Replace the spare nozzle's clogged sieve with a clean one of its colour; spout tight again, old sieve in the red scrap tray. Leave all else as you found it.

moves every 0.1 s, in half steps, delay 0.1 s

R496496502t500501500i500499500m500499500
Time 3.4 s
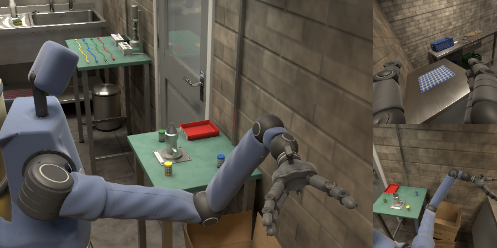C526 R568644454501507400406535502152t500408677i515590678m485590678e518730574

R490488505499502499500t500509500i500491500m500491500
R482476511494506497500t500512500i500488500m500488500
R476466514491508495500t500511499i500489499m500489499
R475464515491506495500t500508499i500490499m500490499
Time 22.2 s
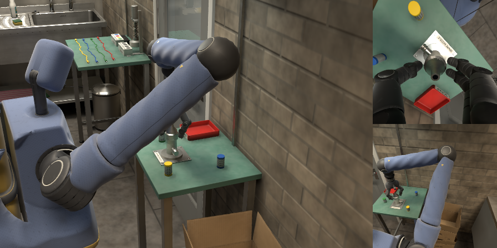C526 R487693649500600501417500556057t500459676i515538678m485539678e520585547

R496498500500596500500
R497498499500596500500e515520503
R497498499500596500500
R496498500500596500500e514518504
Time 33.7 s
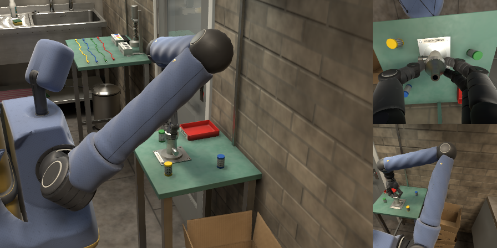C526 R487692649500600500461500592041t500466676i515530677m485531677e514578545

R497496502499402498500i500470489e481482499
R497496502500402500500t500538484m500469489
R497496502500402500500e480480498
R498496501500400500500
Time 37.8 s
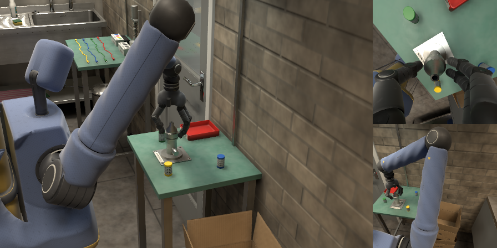C526 R487692649499600500592501460056t500460676i515538678m485539678e492560546

R497496502499598498500
R498500501499598498500e528522500
R498498501499598498500
R497498502500600500500e527520498
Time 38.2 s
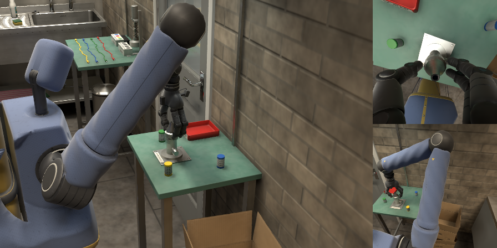C526 R487692649500600500541500409056t500459677i515538678m485539678e498564545

R497498502500598500500
R498498501499598498500
R498498501499598498500e526522501
R498498501499598498500
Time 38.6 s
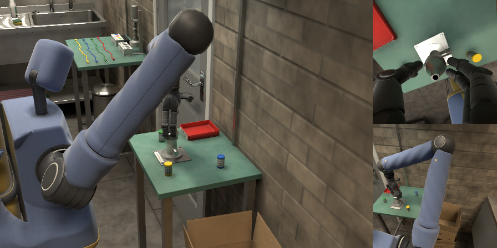C526 R487692649500600500469500405056t500459677i515538678m485539678e504569545

R496498500499598498500e525520499
R498498501500598500500
R498498501500598500500e523520500
R497500499500598500500
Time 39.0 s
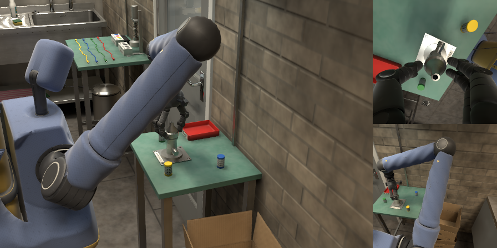C526 R487692649499600500413500450056t500460677i515538678m485539678e509573545

R496498500499598498500
R497498499499594498500e518518503
R497498502500582500500
R497498502500562500500
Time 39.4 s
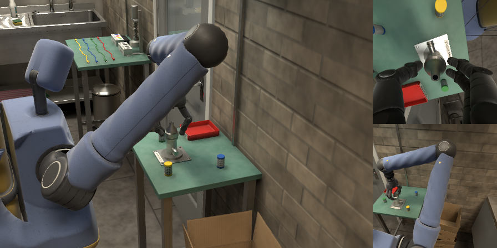C526 R487692649500600500402500519056t500460677i515538678m485539678e513577545

R498498501500532500500
hold
hold
hold
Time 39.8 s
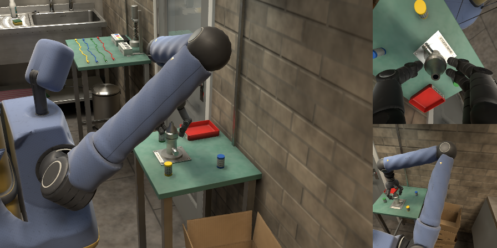C526 R487692649500600501408500539056t500460677i515538678m485539678e514578545

hold
hold
R497498499
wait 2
Rt500502500i500499501m500498500
Rt500510500i500491501m500490500
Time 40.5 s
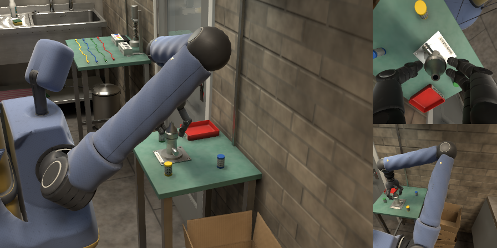C526 R487692649500600500408500539056t500460677i515538678m485539678e514578545

Rt500505499i500497500m500497500
R498500501499496498500t500518495i500486497m500486497
R498500501499492498500t500531488i500477493m500477493
R496498500500484500500t500540482i500468489m500469489e496496498
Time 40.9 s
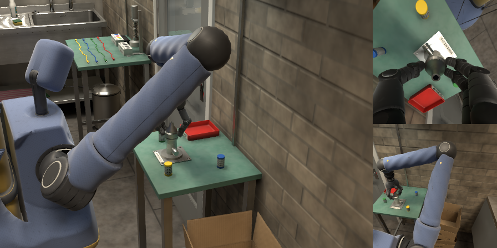C526 R487692649500600500407500536043t500467676i515533678m485532677e514578546

R496496500500454500500
R497496502500422500500t500540482i500468488m500468489e485486497
R497496502500406500500
R496496500500402500500m500469489e478480499
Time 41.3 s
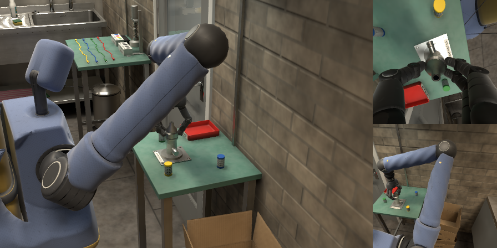C526 R487692649499600500401499488041t500468676i515532678m485531677e511575545

R496496500499404498500
R496496500499404498500
R497496499500404500500e480482498
R497498499500404500500
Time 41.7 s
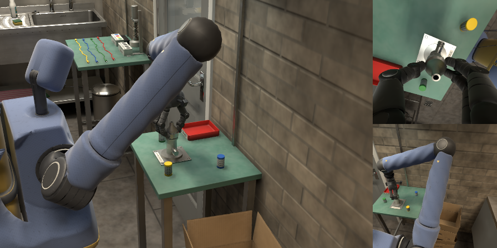C526 R487692650499600500433500425041t500468676i515532677m485531677e506571545

R497496499500404500500e478480499
R497496499500404500500
R497498499500402500500e476480498
R497498499500404500500
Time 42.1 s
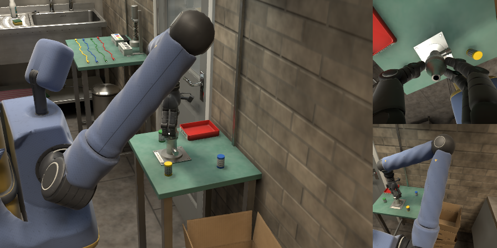C526 R487692650499600500499500400041t500468676i515532677m485531677e501566545

R497496499502402499500
R499496498500400500500e475480496
R499496498500400500500
R499496498500398500500e469478499
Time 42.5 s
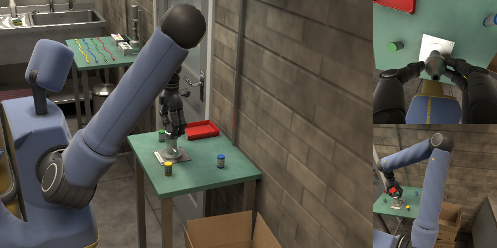C526 R487692650500600499567500425041t500468676i515532677m485531677e495562546

R499494498500400500500
R499494498500400500500
R499492498501400502500e470480497
R499492498501400502500e467478499
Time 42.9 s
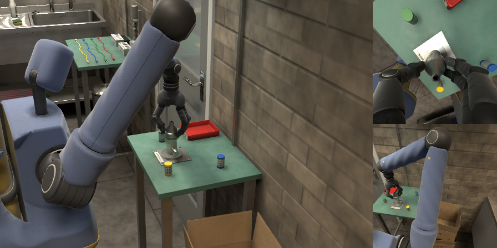C526 R486691649500600499600500491041t500467676i515532677m485531677e488558546

R499490498500406500500e469480499
R500490500500422500500e475486501
R500490500500446500500e483490498
R500490500500474500500e494494497
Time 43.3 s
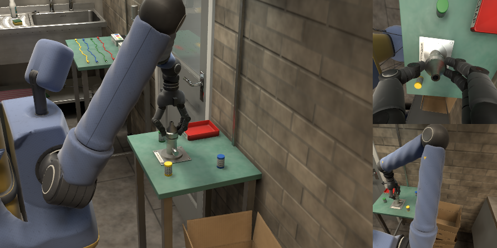C526 R487691649500600499588500547041t500468676i515532677m485531677e482554547

Re501498497
hold
hold
R498484501
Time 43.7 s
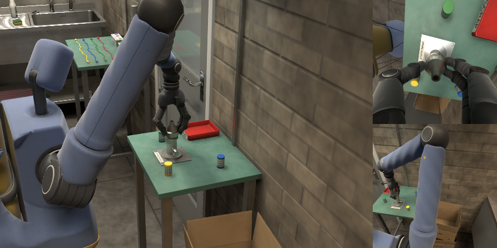C526 R487691649500600499587500550041t500468676i515532677m485531677e482554546

R498468501
R501456497
R506458490500502500500
R519474477500508500500
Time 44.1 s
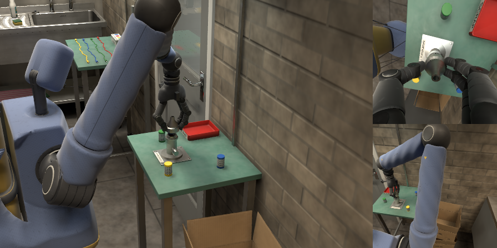C526 R488683648500600500587500549041t500468676i515532677m485531677e479552542

R532496463500514500500e543520459
R542516452500522500500e558530457
R544528449499532498500
R537528453499536498500e544528467
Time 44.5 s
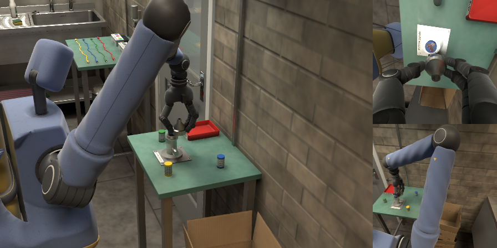C526 R497686638500600500594500534041t500468676i515532677m485531677e488557533

R532528456499536498500e563542465
R534530459497536499500e561542469
R534536459497538499500
R532540463498538497500
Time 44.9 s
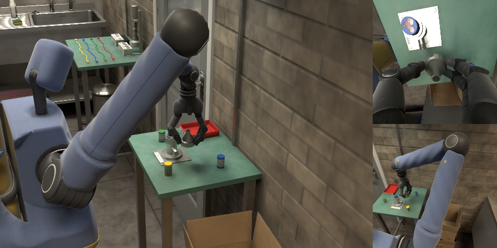C526 R504694629499600499600501507041t500468676i515532677m485531677e500565526

R528544465498536497500
R523552468499532498500
R522558473499526498500e552548490
R515556482499518498500e561558494
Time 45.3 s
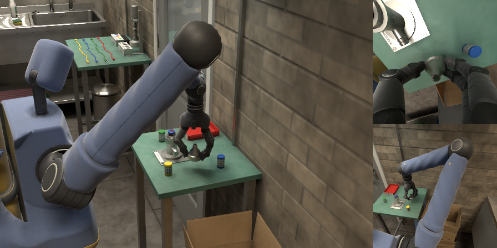C526 R510704622500600498599500485041t500468676i515532677m485531677e506569523

R507550491500510500500
R499538498
R496522500
R494508501
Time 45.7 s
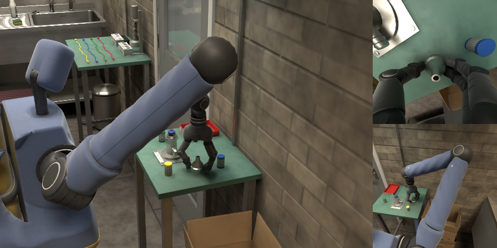C526 R512716620500600498598500478041t500468676i515532677m485531677e516579524

R496500500
hold
hold
R498496501
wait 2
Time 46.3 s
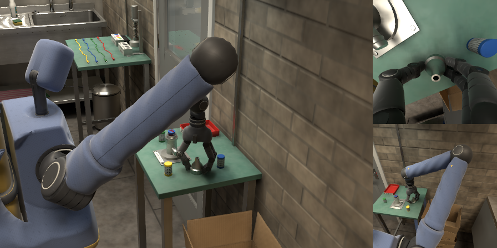C526 R511716620500600498598500478041t500468676i515532677m485531677e516579524

hold
Rt500534486i500473491m500473491
R498500501t500515496i500488497m500488497
Rt500499500i500501500m500501500
R498498501t500498500i500502500m500502500
R498498501t500497500i500502500m500503500
R498494501500502500500t500497500i500503500m500503500
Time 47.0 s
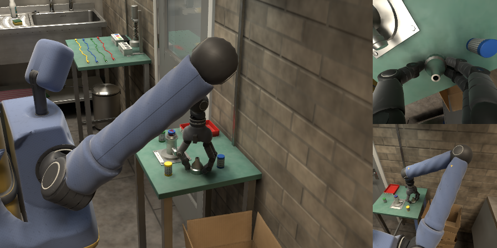C526 R512716620500600498598500478047t500464676i515535678m485534677e516579524

R498484501t500494500i500506500m500507500
R496472500500500500500t500494500
R496458500
R497446502t500498501
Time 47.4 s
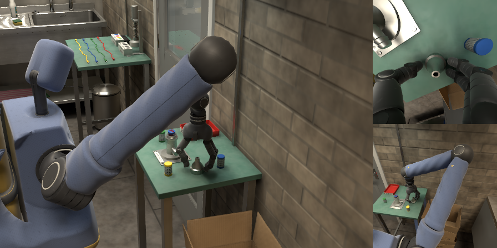C526 R512710620500600498597500478059t500458676i515540678m485540677e514578522

R492430507499500498500m500501501e466468490
R484418516499502498500e459462497
R469414534499506498500e459462510
R458424548499508498500e464468526
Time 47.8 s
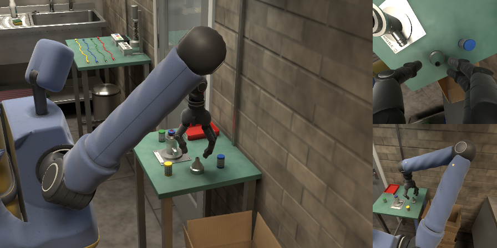C526 R508694624501600498597499476060t500458677i515540678m485541678e506570521

R448436561501508497500e467470543
R440450568501508497500
R437464570501508497500
R437476570502508499500
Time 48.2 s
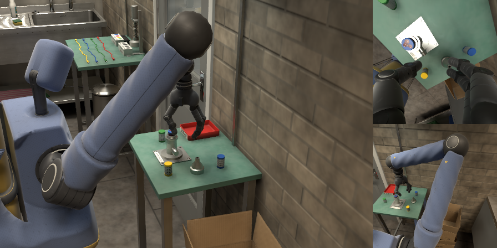C526 R497683638503600498595497470060t500458677i515540678m485541678e499564532

R441494562500506500500
R453510551500504500500e496502556
R468530533e505510541
R482540517
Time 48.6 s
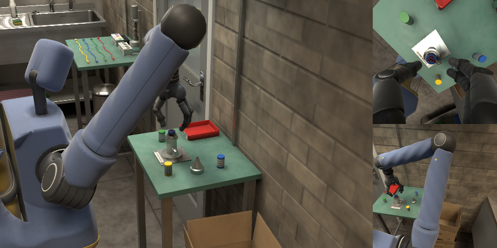C526 R487685649503600498594496467060t500458677i515540678m485541678e497563545

R492536507
R497524502
hold
hold
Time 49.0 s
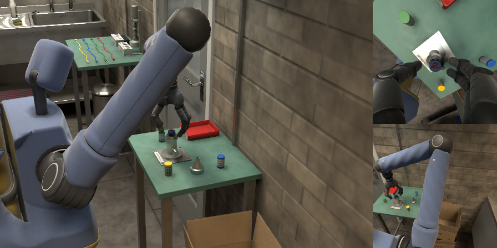C526 R486691649503600498594497467060t500458677i515540678m485541678e500566547

R498498501
hold
hold
hold
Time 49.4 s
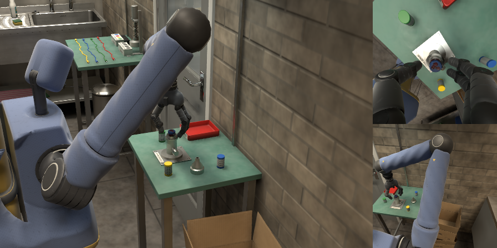C526 R486691649503600498594497467060t500458677i515540678m485541678e500566547

Rt500509500i500492501m500491500
Rt500512500i500489501m500488500
Rt500512500i500488500m500487500
Rt500512500i500487500m500487500
Rt500512500i500487500m500487500
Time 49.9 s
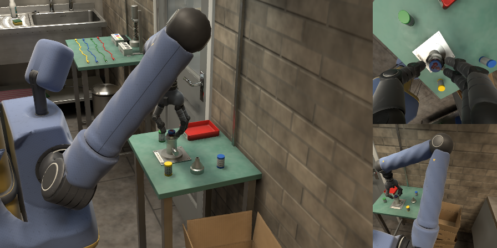C526 R486691649503600498594497467037t500470677i515529678m485529678e500566547

Rt500502500i500499500m500498500
Rt500509497i500493498m500492498
Rt500520491i500486494m500485494
Rt500531485i500476490m500476490
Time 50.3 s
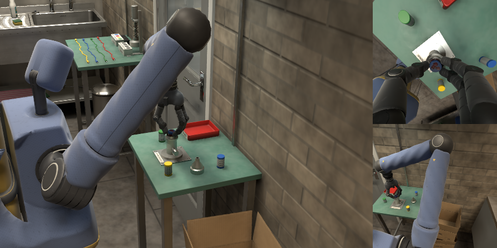C526 R486691649503600498594497467021t500477676i515521678m485521678e500566547

Rt500531484i500476489m500474488
R496490500i500475489
R497480499t500530485i500474489m500473488
R498466501
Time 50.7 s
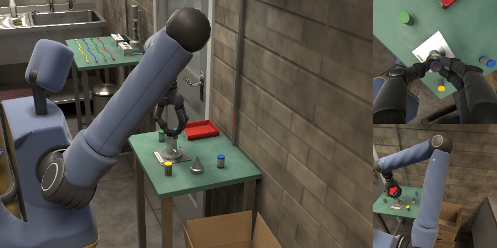C526 R486691649503600498594496467018t500480675i515521678m485521678e500566547

R498456501i500476490m500476489
R496456500
R497452502
R500450507503502498500e481484483
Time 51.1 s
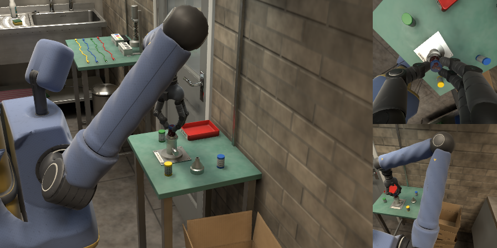C526 R486684649503600499594497467017t500480675i515520677m485519677e496563544

R504452514510502494500e484486477
R510470524519502489500e495494473
R516486535528502484500
R518496543531502482500
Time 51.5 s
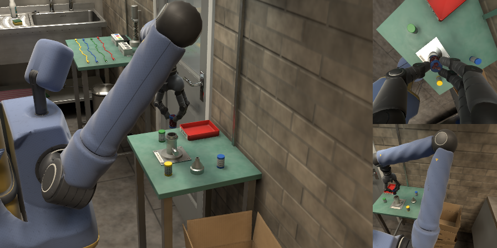C526 R488675653509599509594495465017t500480675i515520677m485519677e495561538

R519500544533502481500
R517504545534504482500
R517508545534504482500
R522514554532506483500
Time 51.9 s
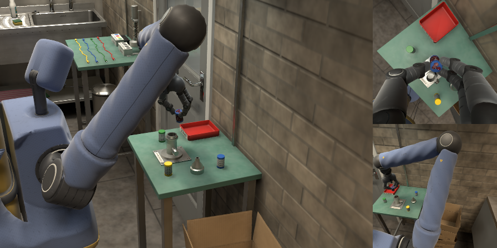C526 R494676663522593531592491461017t500480675i515520677m485519677e498563535

R529522569528508488500e524520530
R535526579517508497500e525524555
R537528583501508506500e524528576
R533528576485508514500e516528590
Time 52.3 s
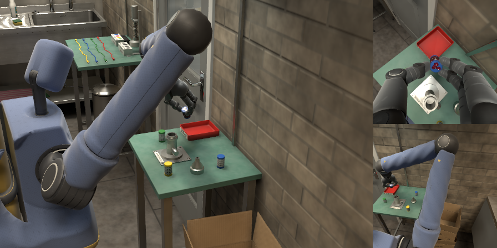C526 R501680678529586542589493455017t500480675i515520677m485519677e502568547

R529526564476508519500e506528596
R522522554472506519500
R520520546471504517500
R518524543471504517500
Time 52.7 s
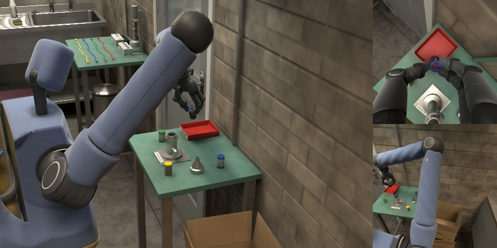C526 R507686691518595525587496451017t500480675i515520677m485519677e501573568

R517528541471504517500
R513530534475502512500
R509530527480502509500
R506526518486500508500
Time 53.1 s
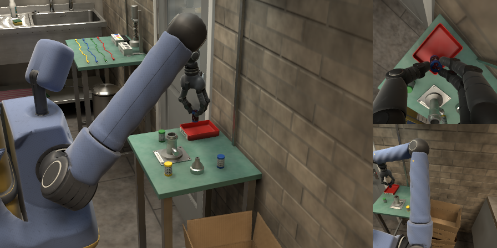C526 R511693698506600504587497450017t500480675i515520677m485519677e497579588

R502522508491500505500
R499514503496500500500
hold
hold
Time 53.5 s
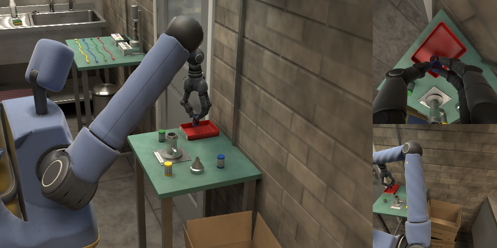C526 R512697700503600498587497450017t500480675i515520677m485519677e496581593

R497498499500500500500
hold
R498504501499500498500
R497514502497500495500
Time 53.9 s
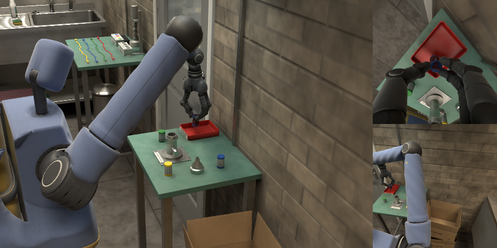C526 R512697700503600498587496450017t500480675i515520677m485519677e496581593

R495528503496502493500
R495538503497502495500
R497538499498500497500
R499528498
